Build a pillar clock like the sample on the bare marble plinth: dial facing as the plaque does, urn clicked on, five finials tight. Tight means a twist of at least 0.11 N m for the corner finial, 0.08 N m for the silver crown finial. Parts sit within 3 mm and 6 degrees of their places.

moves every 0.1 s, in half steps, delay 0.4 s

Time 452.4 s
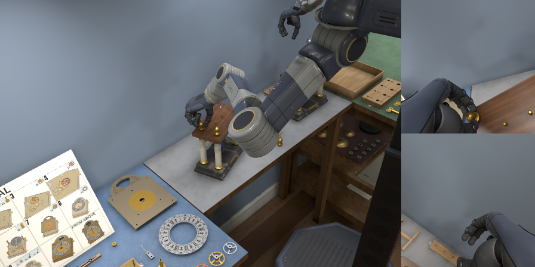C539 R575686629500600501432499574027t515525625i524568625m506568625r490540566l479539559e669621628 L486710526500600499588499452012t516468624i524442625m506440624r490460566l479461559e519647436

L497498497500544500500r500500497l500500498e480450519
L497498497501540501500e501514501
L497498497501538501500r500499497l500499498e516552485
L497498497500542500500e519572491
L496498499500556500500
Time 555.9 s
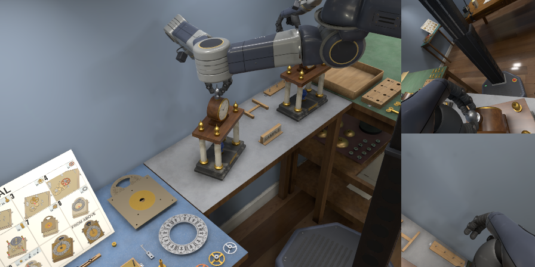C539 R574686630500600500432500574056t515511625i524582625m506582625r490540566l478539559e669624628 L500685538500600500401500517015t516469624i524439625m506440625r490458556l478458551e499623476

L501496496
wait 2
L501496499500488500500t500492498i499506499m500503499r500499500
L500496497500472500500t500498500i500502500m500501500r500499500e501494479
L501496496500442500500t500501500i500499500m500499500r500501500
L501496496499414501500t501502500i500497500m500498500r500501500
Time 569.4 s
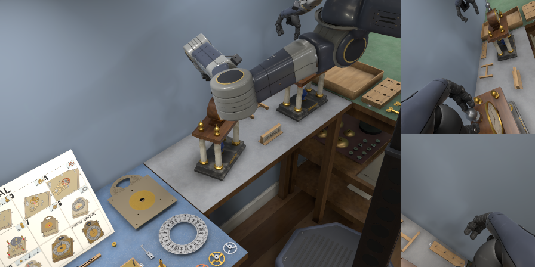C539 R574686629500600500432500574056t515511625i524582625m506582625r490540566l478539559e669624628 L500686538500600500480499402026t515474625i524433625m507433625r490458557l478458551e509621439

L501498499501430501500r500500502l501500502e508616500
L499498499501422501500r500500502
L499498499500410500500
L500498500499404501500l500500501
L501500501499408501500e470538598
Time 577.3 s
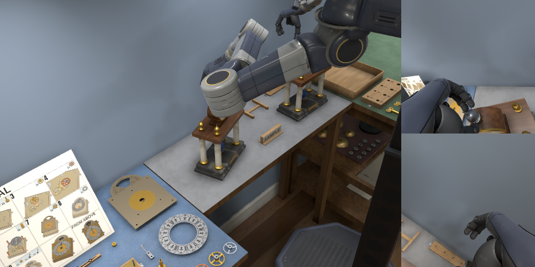C539 R574686630500600500432500574056t515511625i524582625m506582625r490540566l478539559e669624628 L501685538500600500599500483026t515474624i524432625m507432626r490460566l479461560e504635458

hold
hold
L503500497t500496500i500504500m500506499
L501502499500504500500
L501502499500512500500t500496500i500504500m500506499
L501502499500526500500t500496500i500504500m499500500
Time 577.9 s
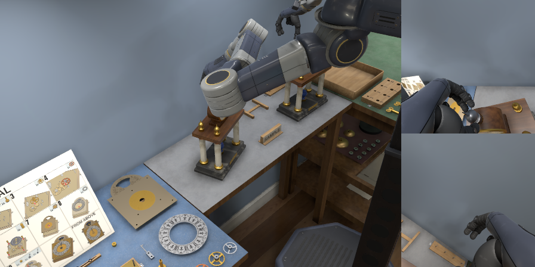C539 R574686630500600500432500574056t515511625i524582625m506582625r490540566l478539559e669624628 L501685538500600500599500483026t515474624i524432625m507432626r490460566l479461560e504635458

L501502499500556500500t500501500i500504500e513474439
L501500496500586500500i500505500m500499500e524456411
L501498493500596500500t500499500i500501500e529444415
L503500494501594499500t500493499i499502499m500502499r500500499l500500499e521424438
L503500497501582499500t500488497i499504498m500505498r500500497l500500497
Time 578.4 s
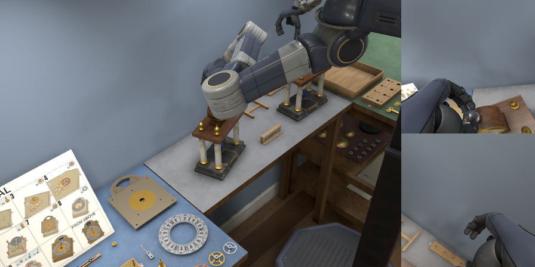C539 R574686630500600500432500574056t515511625i524582625m506582625r490540566l478539559e669624628 L501686538500600500594500467018t515470625i524438625m506437625r490460566l479461560e504634455

Re499500501 L499496499503568500500t501486496i499507498m500506498l501500497e505436488
L499496499503560500500t500488496r500500497
L499496499503558500500i498508498r500500497l501499497
L501496499500560500500t500489497e496522504
L501496499500562500500m499506498r500500497
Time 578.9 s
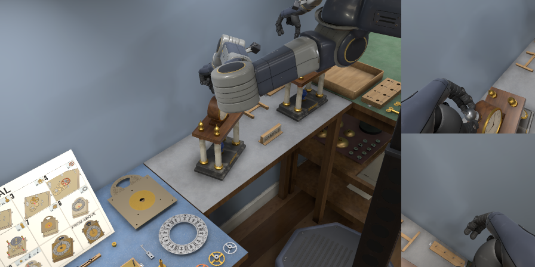C539 R574686629500600500432500574056t515511625i524582625m506582625r490540566l478539559e669624628 L501686537500600499540499408016t516468624i524438625m506438625r490460564l479461558e510618438

L501496499501568499500t500491498i499507498m499504499r500500497l500500498e491552519
L501496499501582499500t500489497m500505498l500500498
L503496500500596500500t500490497m500504498r500499497l500500498e472534564
L503498500500602500500t500489497l500499498
L503498500500602500500t500488496i499508497m500505498e467504592
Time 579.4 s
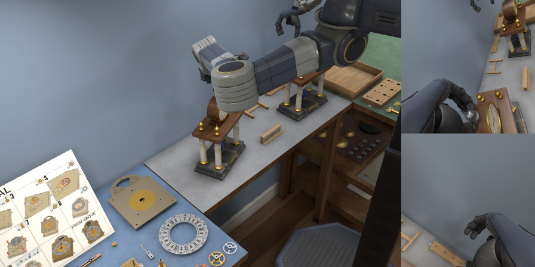C539 R574686630500600500432500574056t515511625i524582625m506582625r490540566l478539559e669624628 L500686537500600499484499401015t516468624i523438626m506438625r490460560l479460554e509618438

L503496500500602500500r499499499l500499499
L503496500499600501500e477486601
L503496500499594501500i499507498r500498499l500499500
L501496499499578501500
L503496497499544501500
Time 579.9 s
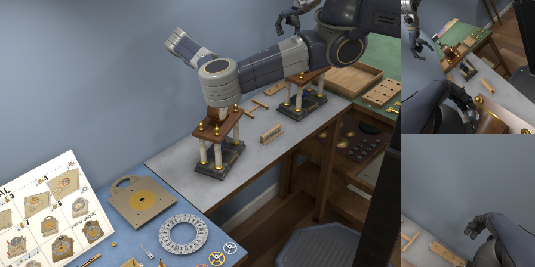C539 R573686630500600500432500574056t515511625i524582625m506582625r490540566l478539559e669624628 L500686538500600500412500453015t515468624i524438626m506438625r490459557l479459551e503626455

L501496496499514501500t500491497i498506498m500504498
Lt500493498m500503499
Li499505498
Lt500492498
hold
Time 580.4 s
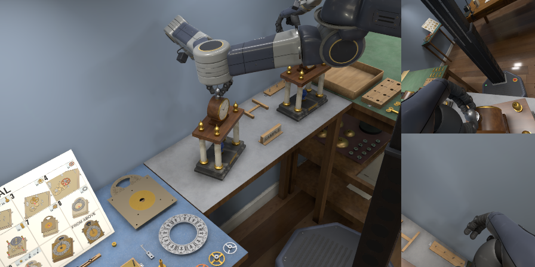C539 R574686630500600500432500574056t515511625i524582625m506582625r490540566l478539559e669624628 L500686538500600500401500516015t515468624i524438626m506438625r490457556l478458551e499624475

L504496498
L504494498e499490504
L503494497
hold
hold
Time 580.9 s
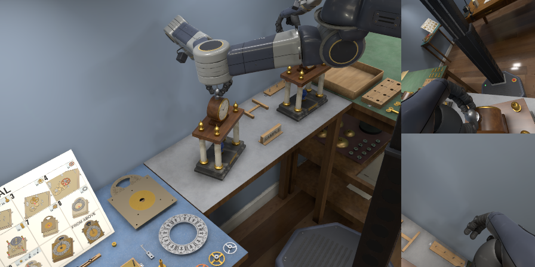C539 R574686630500600500432500574056t515511625i524582625m506582625r490540566l478539559e669624628 L500686538500600500401500516016t515469624i524438625m506438625r490457556l478458551e499624476

Li499505499
L500496497500490500500t500496499i499502499m500502499
L500494497500472500500t500501500i500500499m500499500
L501494496501440501500t500502500i500498500m500498500e505508445
L503498494501414501500t500503500i500497500m500497500
L503500494500402500500t500503500i500496501m500497500e519510406
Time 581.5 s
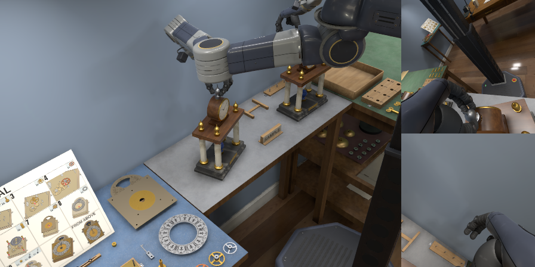C539 R574686630500600500432500574056t515511625i524582625m506582625r490540566l478539559e669624628 L500686538500600500401500516016t515469624i524438625m506438625r490457556l478458551e499623476

L501500496501398499500i500497500
L501498499503396500500e530496408
L501498499501398501500
L501500499501406501500r500501501l500500501e528470434
L503500500501412501500r500502502l500501502e519440455
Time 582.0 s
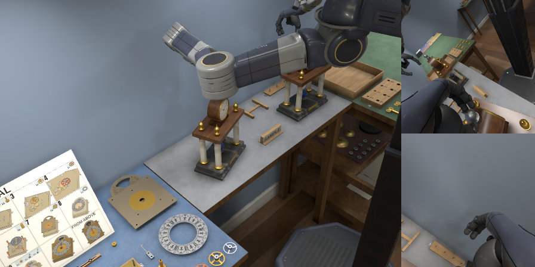C539 R574686630500600500432500574056t515511625i524582625m506582625r490540566l478539559e669624628 L500685537499600499410499457023t515472624i524435625m506434625r490457556l478458551e501625459

L503498500501424501500e509420481
L503498500503438500500r500501504l501502502
L504500498501448499500l501501503
L504500498500452500500i500499500r500501504l501501504e498458514
L506500500500448500500r500501504l500501504e497514503
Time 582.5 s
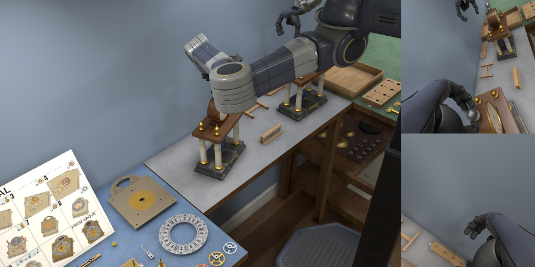C539 R574686630500600500432500574056t515511625i524582625m506582625r490540566l478539559e669624628 L500685537500600499480499402025t515473624i524433625m506433626r490458557l478458552e509617439

L504500498500440500500r500500504l500501504e499578483
Re499498501 L500498497501434501500r500500502l500500502e498600493
L499498499501426501500r500500502l500500501
L500498500500412500500
L500498500500404500500e468550582
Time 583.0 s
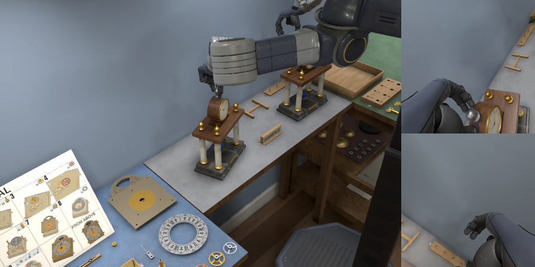C539 R574686630500600500432500574056t515511625i524582625m506582625r490540566l478539559e669624628 L501686538500600499532499405026t515473624i524432625m506433626r491460562l479461557e509606439

L501500501499408501500
L501500501499430501500
L503500497497466500500
hold
hold
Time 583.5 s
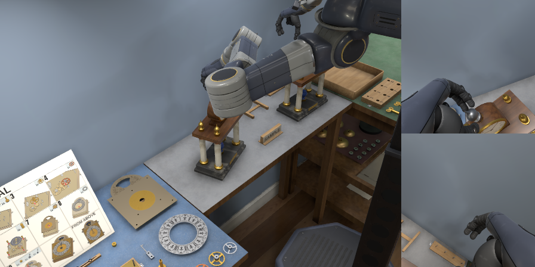C539 R574686629500600500432500574056t515511625i524582625m506582625r490540566l478539559e668623628 L501685537501600501588500453026t515473624i524432625m506433626r491460566l478461559e505627448

hold
L501500499
hold
L501502501
hold
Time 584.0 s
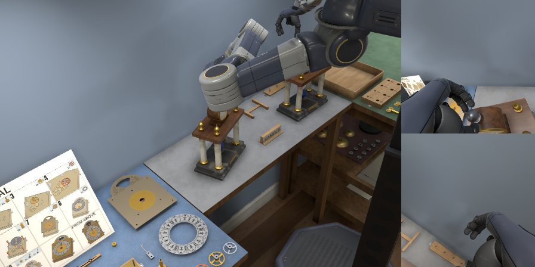C539 R574686630500600500432500574056t515511625i524582625m506582625r490540566l478539559e669623628 L501685538500600500599500483026t515473624i524432625m506433626r491460566l478461559e503631458

L501500499
hold
hold
L501500499500502500500t500497500i500503500m500504500
L501500499500504500500t500496500i500505500
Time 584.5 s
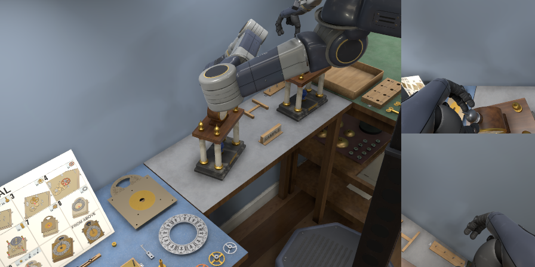C539 R574686630500600500432500574056t515511625i524582625m506582625r490540566l478539559e669623628 L501686538500600500599500483026t515473624i524432625m506433626r491460566l478461559e503631458

L501500499500512500500t500498500i499501500m500501500
L501502499500526500500t501494499i499502500m500503499r500500499l501500499e505486474
L500502497500556500500t501489497i499504499m500505498r500500497l501500497
L501500496500584500500t501487496i499506498m500506497e525458414
L501500496501594499500m499506498r500500497
L501500496501592499500r500500497l501499498e524436438
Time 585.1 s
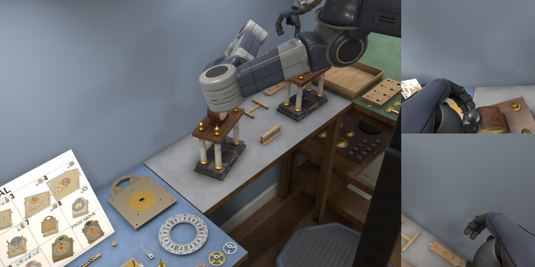C539 R574686630500600500432500574056t515511625i524582625m506582625r490540566l478539559e669623628 L501686538500600500597500476020t515471624i524435625m506436626r491460566l478461559e503631457

Re499500501 L500498497503578500500i500504499l501499498e513418471
L499498499503564500500m500507498r499500497l500500498
L499498499501556501500t498490497r499500497l500500498
L499498499501552501500
L500498497501554499500r500499498l500499498e500518497
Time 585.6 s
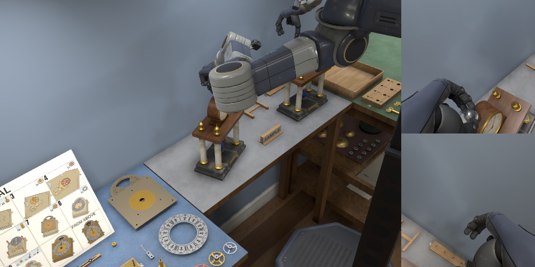C539 R574685629500600500432500574056t515511625i524582625m506582625r490540566l478539559e669623628 L501686538500600499553499415016t516468623i523437625m506437625r491460561l479460555e508619440

Re499498501 L500498497501558499500e496542502
L501498499500562500500
L501500499500572500500t498491497r500499499l500499499
L501500499500586500500t498493498i499502499m500506497e479556546
L501500499499598499500t498492498i499503499r500499499e469532572
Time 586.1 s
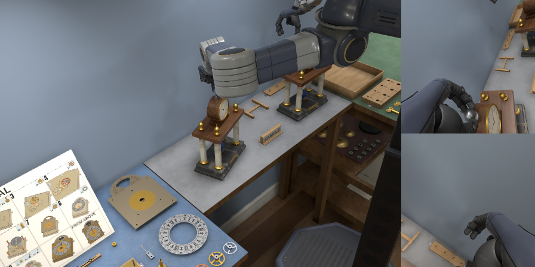C539 R574686630500600500432500574056t515511625i524582625m506582625r490540566l478539559e668623628 L501686538500600500502500400016t516468623i524438625m506437625r490460558l479460552e509610438

L501500499499602499500t498491497r500499499
L500498500500604500500t498490497r499498499e468504600
L503498500499604501500
L503498500499598501500e482490600
L503498500499590501500
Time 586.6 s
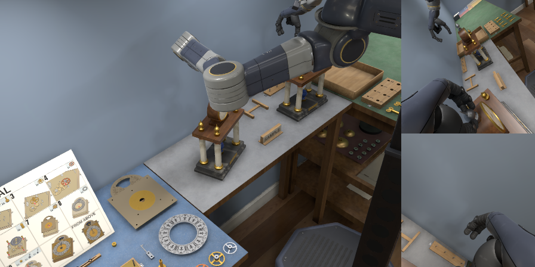C539 R574686630500600500432500574056t515511625i524582625m506582625r490540566l478539559e668623628 L500686538500600500431500428016t516468624i523438624m506437625r490458556l478459551e505623447

L503498500499566501500
L503498497497530500500
Lt495490498i499505499
L501498496499502501500
hold
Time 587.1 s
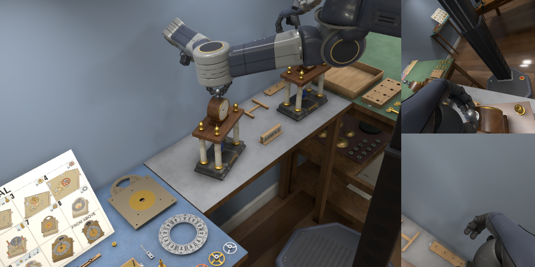C539 R574686630500600500432500574056t515511625i524582625m506582625r490540566l478539559e668623628 L500686538500600501400500509015t517468624i523437625m506438624r489457556l478458551e499623472

L503498497500494500500t498495498i500503499m500502499
L501496496500482500500t501500500i501500500m500501500e500498489
Re497508500 L501496496500458500500t501501500i500498500m500499500
L501496496500426500500t501502500i500497500m500497500e506504435
L501498496501404501500t500502499
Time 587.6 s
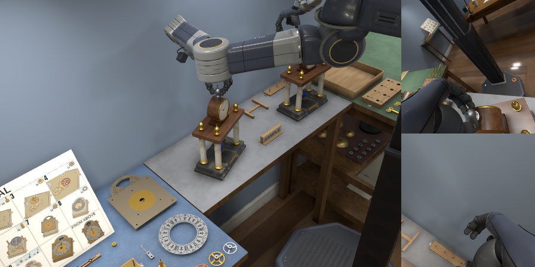C539 R574686630500600500432500574056t515511625i524582625m506582625r490540566l478539559e669623628 L500686538500600500401500516015t517468624i523436625m505438624r489457556l478458551e499623476

L501498496501398501500t500501499e521506403
L501498496503402500500t500502500i500501500m500499500r500501502l500501501
L501498499503410500500t499502500i500500501m500498500r500502504l500501503e528492420
L503498500501434499500i500499500m501499500r500501504l500501503
L503498500501468499500i500499500r500500503l500500503
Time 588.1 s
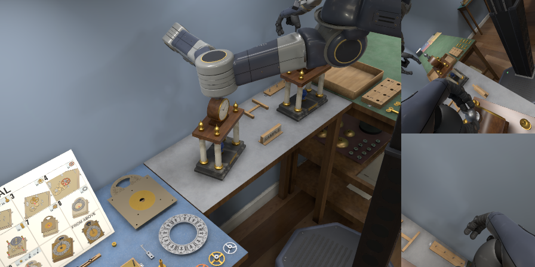C539 R574686630500600500432500574056t515511625i524582625m506582625r490540566l478539559e669624628 L500686538499600499410499456021t517471624i523434625m505435625r489457556l478458551e501624462

Lt499501501r500500503l500500503
Lm500499500r500499503
Lt499501500r500500502
Lr500500502l501500502
hold
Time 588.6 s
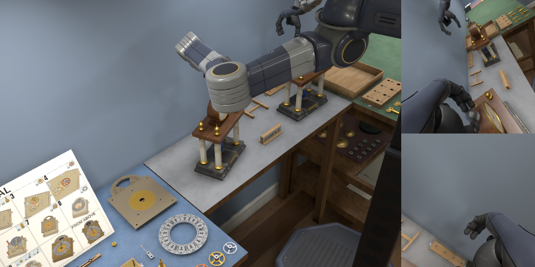C539 R574686630500600500432500574056t515511625i524582625m506582625r490540566l478539559e669624628 L500685538500600500450500414025t516473624i523433625m506433625r490458560l478460555e506622444

L503498494r500500502
hold
Lr500501501l500501501
hold
Lr500501501
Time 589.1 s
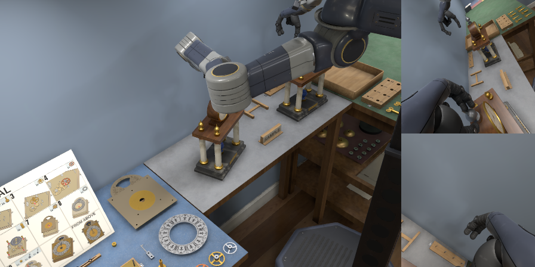C539 R574686630500600500432500574056t515511625i524582625m506582625r490540566l478539559e669624628 L500686538500600500449500414026t515474624i523433625m506433625r490458564l478460558e506622444

Lt500497500i500504500m500503500l501500501
L503498500500502500500t500496500m500504500
L503500503500506500500i500505500
L503502503500510500500t500496500i500505500m500504500
L503502500500518500500i500505500m500504500
L501502499500532500500t500501500i500499500m500504500e488502527
L501502499500544500500t500497499i500502499m500501500
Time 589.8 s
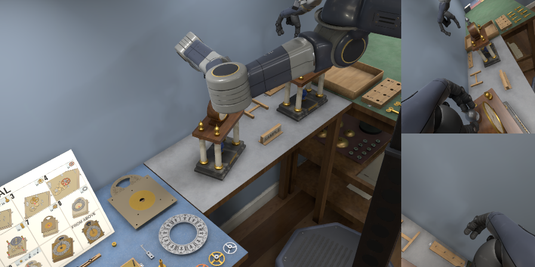C539 R574686630500600500432500574056t515511625i524582625m506582625r490540566l478539559e669624628 L501685537500600500448500414021t515471624i524436625m506435625r490459566l479461560e506622444

L501500499499550501500t500490497i499506498m500502498r500500498l500500498
L503500497500550500500t500488497i499507498m500502498r500500497
L501500499500546500500m500504498l501500497e488498543
L501498499500538500500t499489497i499506498r500500497
L501498499500522500500t498488497i499507498m500505499r500500497l501499498
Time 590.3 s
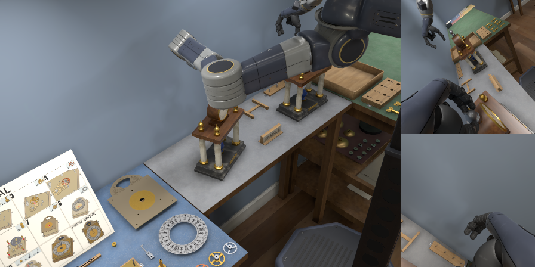C539 R574686630500600500432500574056t515511625i524582625m506582625r490540566l478539559e669624628 L501686538500600500426500432018t516471624i524438626m506438625r490459566l479461560e504624450

L501498499500508500500t497487496i499509497m500505498l500500498
Lt497486496m500505498r500500497l500500498
Ll500500498
L503500497500504500500t496485495i498509497m500506498r500499497l500499498
L503500497500522500500l500499498
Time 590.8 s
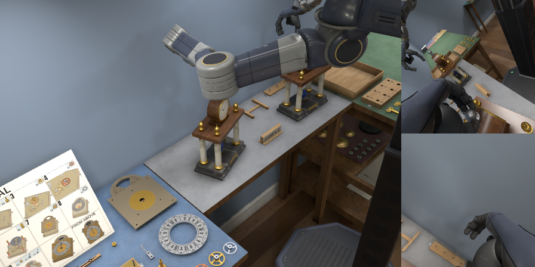C539 R574686630500600500432500574056t515511625i524582625m506582625r490540566l478539559e669624628 L500686538500600500409500460015t518468624i524439625m506439625r490459561l479460556e501624460

L503500497499540501500t496485495r500499498l500499498
L501502499499544501500i498510497r500499498e492492547
L501500499500540500500
L503500497500524500500
Lt494485495r500499499l500499499
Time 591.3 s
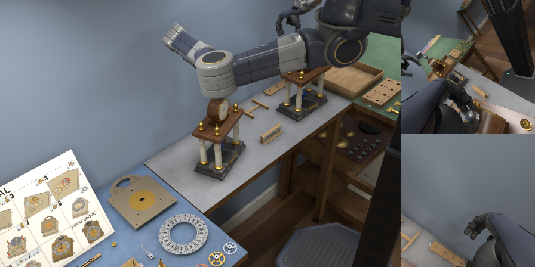C539 R574686630500600500432500574056t515511625i524582625m506582625r490540566l478539559e669624628 L501686538500600500404500470014t518468624i524439625m506439625r490459558l478459552e501624462

L503500497500502500500
hold
L501500499500504500500t493484494i498509497
L501500499500522500500
L503500497500538500500
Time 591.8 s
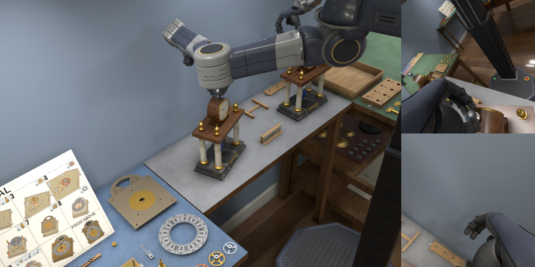C539 R574686630500600500432500574056t515511625i524582625m506582625r490540566l478539559e669624628 L501686538500600500400500493014t519468624i524439625m506440624r490458556l478458551e499623470

L503500497500528500500t491485495e497490530
hold
L501500501500504500500
hold
hold
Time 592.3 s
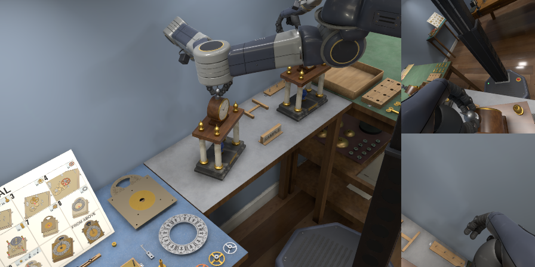C539 R574686630500600500432500574056t515511625i524582625m506582625r490540566l478539559e669624628 L501686538500600500401500511013t519468624i523441625m506438625r490457556l478458551e499623474

Lt494489496i499505498m500506497
L501500499t497496499i500502499m500502499
Lt500501500i500499500m500499500
Lt500502500i500498500m500498500
Lt499503500i500497500m500497500
Lt499504500i500496500m500496500
Lt497513500i500486500m500489500r500500503l501502503
Lt497513500i500486500m500489500r500501503l501503504
Lt497509500i500490500r500502507l500501504
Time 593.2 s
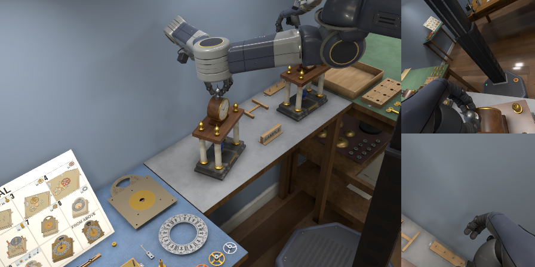C539 R574686630500600500432500574056t515511625i524582625m506582625r490540566l478539559e669624628 L500686538500600500401500513017t519469624i524439625m506436625r490457556l478458551e499622475

Lr500501504l500501503
hold
L501498499r500500502l500500502
Ll500500502
Lr500500502
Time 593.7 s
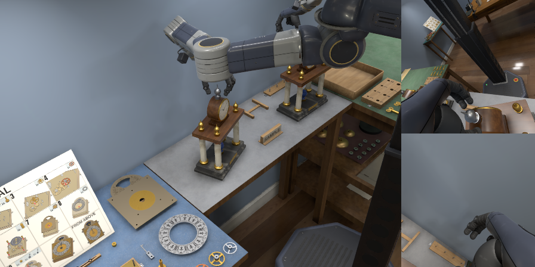C539 R574686630500600500432500574056t515511625i524582625m506582625r490540566l478539559e669624628 L501686538500600500401500513044t516483624i524424625m506424625r490459559l478460554e499622475

L503496497r500500502l501500502
L503486497
L501476496501498501500r500500502
L501472493501496501500r500501501l500500501
L502472486500492500500
L500482476500482500500
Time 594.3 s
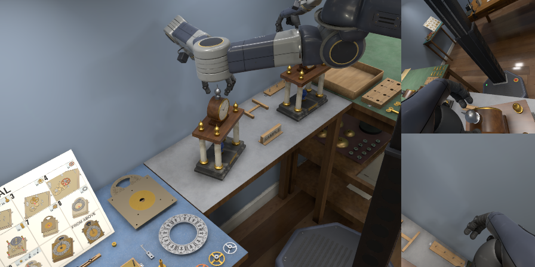C539 R574686630500600500432500574056t515511625i524582625m506582625r490540566l478539559e669624628 L501685538500600500401500513045t515483624i524423625m506423625r490459565l478461558e499622475

L500492465500472500500
L495498461500468500500e508498444
L493498461500466500500e510496444
L488498462500464500500e513502444
L484498467501464499500e515504448
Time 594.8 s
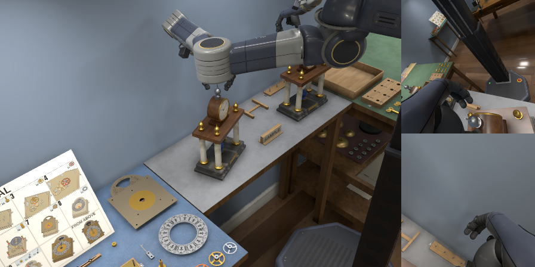C539 R574686630500600500432500574056t515511625i524582625m506582625r490540566l478539559e669624628 L500680534499600500400499503045t515483624i524423625m506423625r490460566l479461559e499620470

L483498471501464499500e515502454
L483498471500464500500
L483500471500464500500
L482500472500464500500
L485498472500464500500
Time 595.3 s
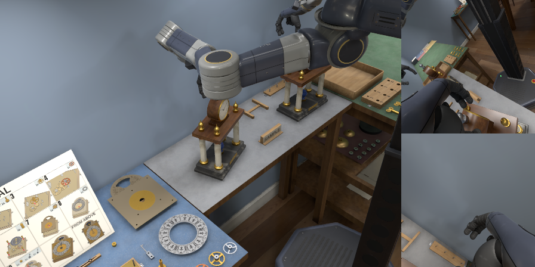C539 R574686630500600500432500574056t515511625i524582625m506582625r490540566l478539559e669624628 L497679525500600500405500469045t515483624i524423625m506423625r490460566l479461559e502619453

L485498472500464500500e522494458
L483500474500464500500
L483500474500464500500
L485500472501464501500
L485502472501464501500
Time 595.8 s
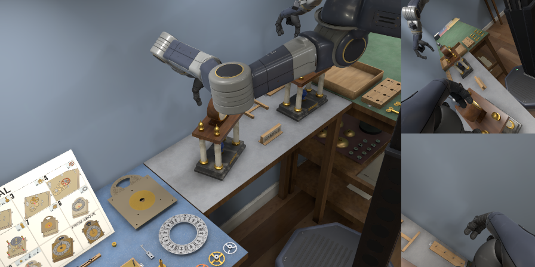C539 R574686630500600500432500574056t515511625i524582625m506582625r490540566l478539559e669624628 L492679517500600500421500438045t515483624i524423625m506423625r490460566l479461559e508621441

L483502474500464500500e524496471
L483500474500464500500e526488469
L485502472500464500500
L485502472500464500500
L483500474499464501500
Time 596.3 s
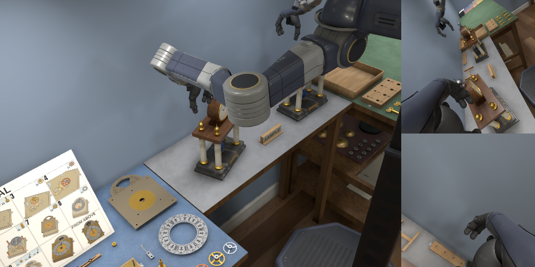C539 R574686629500600500432500574056t515511625i524582625m506582625r490540566l478539559e669624628 L487680510500600500447500415045t515483624i524423625m506423625r490460566l479461559e515621430

L485502475499464501500
L486500477500466500500e520488481
L489500479501470501500
L491500483501478501500
L494500489500486500500
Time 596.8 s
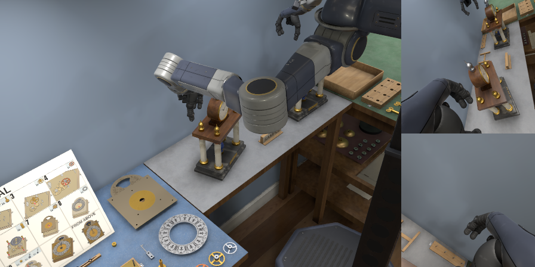C539 R574686629500600500432500574056t515511625i524582625m506582625r490540566l478539559e669624628 L482680503500600500480500402045t515483624i524423625m506423625r490460566l479461559e523619422

L498500493500492500500
hold
hold
hold
hold
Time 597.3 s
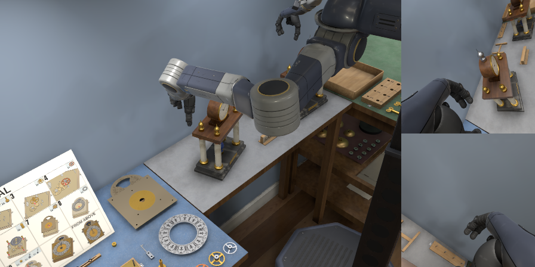C539 R574686629500600500432500574056t515511625i524582625m506582625r490540566l478539559e669624628 L478681499500600500502500400045t515483624i524423625m506423625r490460566l479461559e528617417

hold
L501498501
hold
hold
L503500500
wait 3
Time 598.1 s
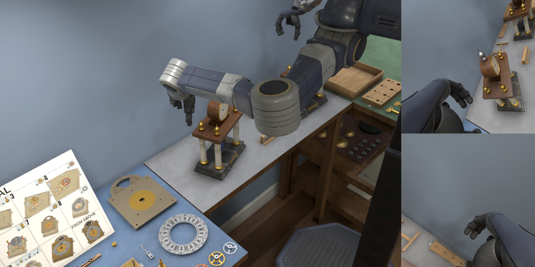C539 R574686629500600500432500574056t515511625i524582625m506582625r490540566l478539559e669624628 L478681499500600500502500400045t515483624i524423625m506423625r490460566l479461559e528617417

hold
hold
hold
hold
hold
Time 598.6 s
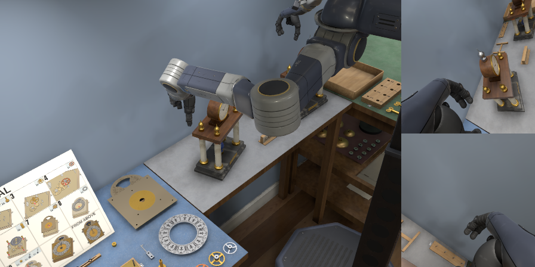C539 R574686629500600500432500574056t515511625i524582625m506582625r490540566l478539559e669624628 L479681499500600500502500400045t515483624i524423625m506423625r490460566l479461559e528617417

hold
hold
hold
hold
hold
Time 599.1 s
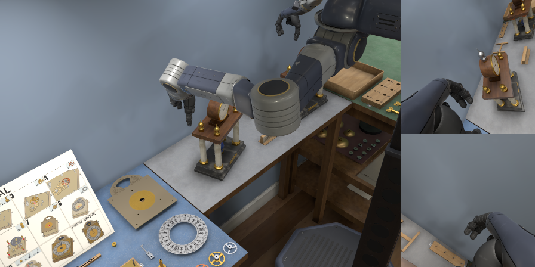C539 R574686629500600500432500574056t515511625i524582625m506582625r490540566l478539559e669624628 L479681499500600500502500400045t515483624i524423625m506423625r490460566l479461559e528617417

done
